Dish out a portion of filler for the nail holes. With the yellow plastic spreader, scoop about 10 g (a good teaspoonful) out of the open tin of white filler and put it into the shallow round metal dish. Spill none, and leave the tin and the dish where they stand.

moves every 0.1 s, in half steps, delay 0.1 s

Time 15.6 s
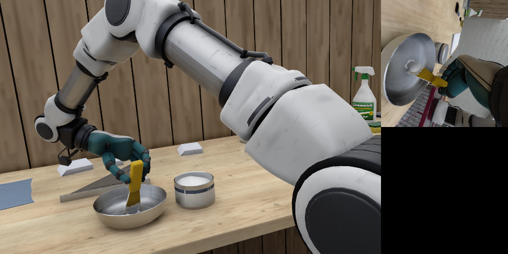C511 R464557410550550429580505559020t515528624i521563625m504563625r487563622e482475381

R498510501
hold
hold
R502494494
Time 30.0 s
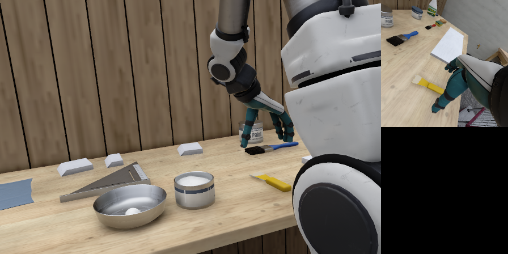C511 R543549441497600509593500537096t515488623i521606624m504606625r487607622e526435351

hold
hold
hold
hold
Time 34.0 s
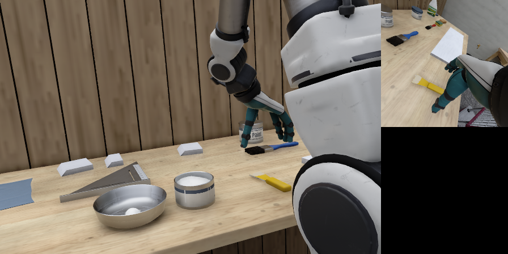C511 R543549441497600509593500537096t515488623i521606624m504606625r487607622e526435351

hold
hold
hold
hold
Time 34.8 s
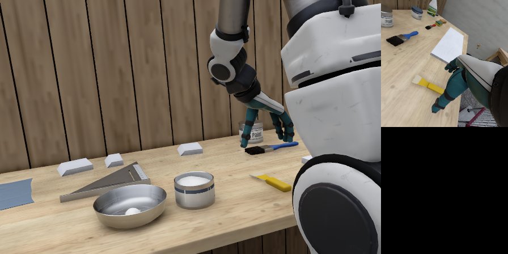C511 R543549441497600509593500537096t515488623i521606624m504606625r487607622e526435351

hold
hold
hold
hold
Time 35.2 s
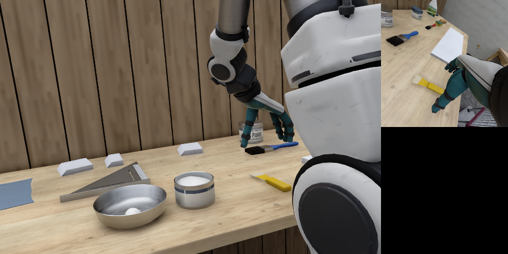C511 R543549441497600509593500537096t515488623i521606624m504606625r487607622e526435351

hold
hold
hold
hold
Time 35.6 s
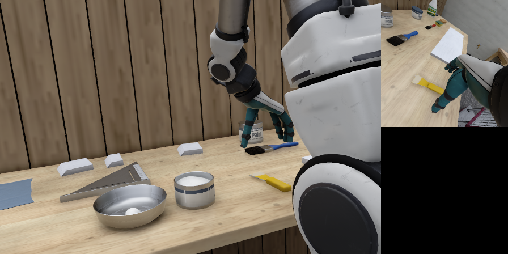C511 R543549441497600509593500537096t515488623i521606624m504606625r487607622e526435351

hold
hold
hold
hold
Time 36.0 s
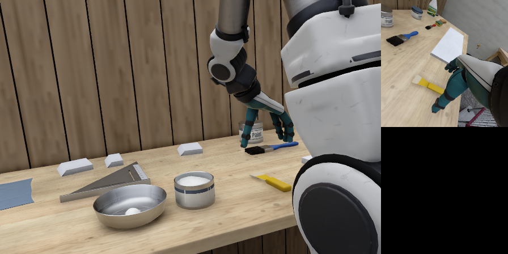C511 R543549441497600509593500537096t515488623i521606624m504606625r487607622e526435351

hold
hold
hold
hold
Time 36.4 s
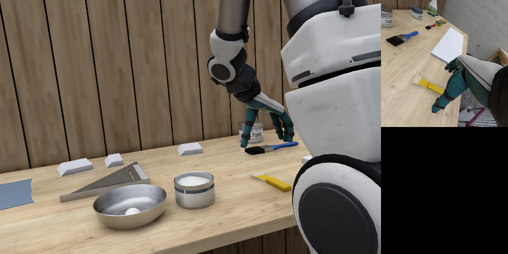C511 R543549441497600509593500537096t515488623i521606624m504606625r487607622e526435351

hold
hold
hold
hold
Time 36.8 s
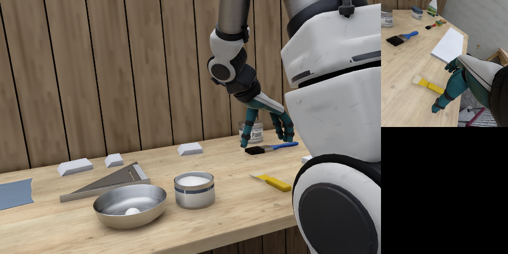C511 R543549441497600509593500537096t515488623i521606624m504606625r487607622e526435351

hold
hold
hold
hold
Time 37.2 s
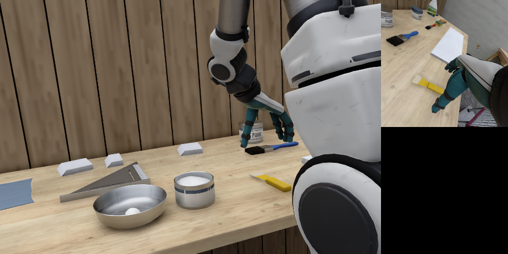C511 R543549441497600509593500537096t515488623i521606624m504606625r487607622e526435351

hold
hold
hold
hold
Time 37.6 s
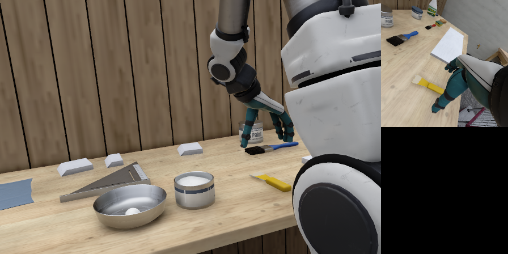C511 R543549441497600509593500537096t515488623i521606624m504606625r487607622e526435351

hold
hold
hold
hold
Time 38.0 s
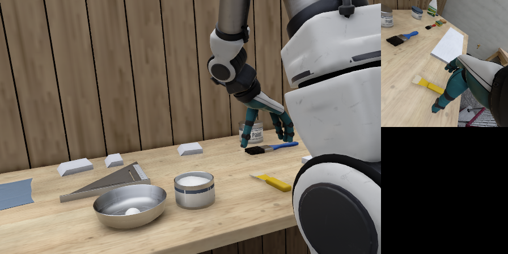C511 R543549441497600509593500537096t515488623i521606624m504606625r487607622e526435351

hold
hold
hold
hold
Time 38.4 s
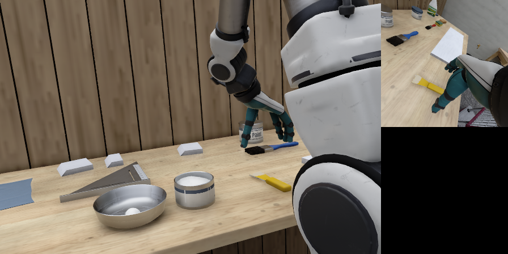C511 R543549441497600509593500537096t515488623i521606624m504606625r487607622e526435351

hold
hold
hold
hold
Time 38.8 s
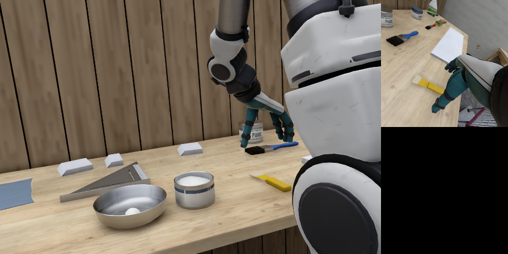C511 R543549441497600509593500537096t515488623i521606624m504606625r487607622e526435351

hold
hold
hold
hold
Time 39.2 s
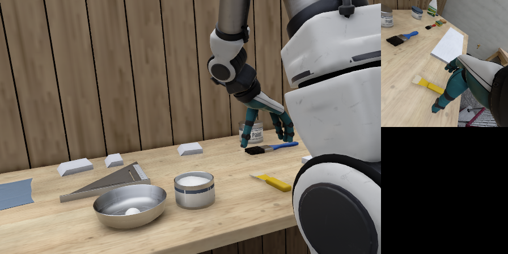C511 R543549441497600509593500537096t515488623i521606624m504606625r487607622e526435351

hold
hold
hold
hold
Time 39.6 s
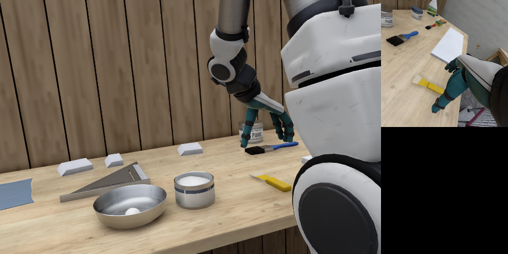C511 R543549441497600509593500537096t515488623i521606624m504606625r487607622e526435351

hold
hold
hold
hold
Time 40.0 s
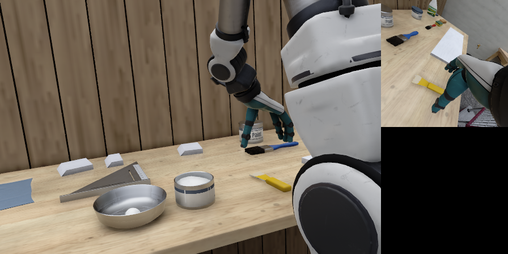C511 R543549441497600509593500537096t515488623i521606624m504606625r487607622e526435351

hold
hold
hold
hold
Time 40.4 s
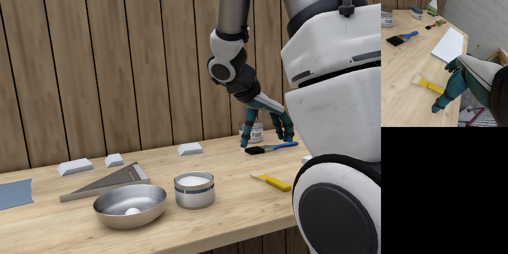C511 R543549441497600509593500537096t515488623i521606624m504606625r487607622e526435351

hold
hold
hold
hold
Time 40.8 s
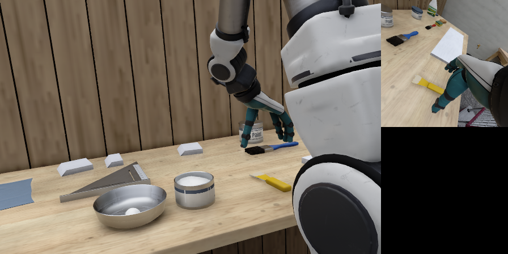C511 R543549441497600509593500537096t515488623i521606624m504606625r487607622e526435351

hold
hold
hold
hold
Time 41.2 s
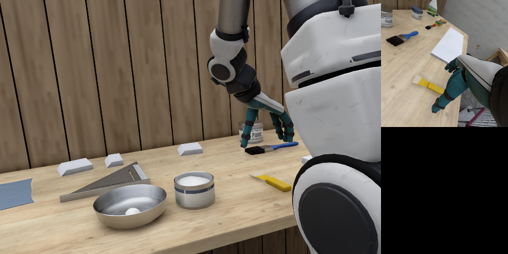C511 R543549441497600509593500537096t515488623i521606624m504606625r487607622e526435351

hold
hold
hold
hold
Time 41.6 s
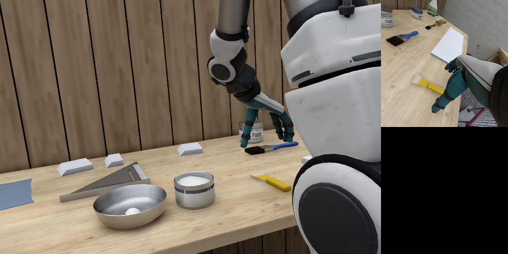C511 R543549441497600509593500537096t515488623i521606624m504606625r487607622e526435351

done
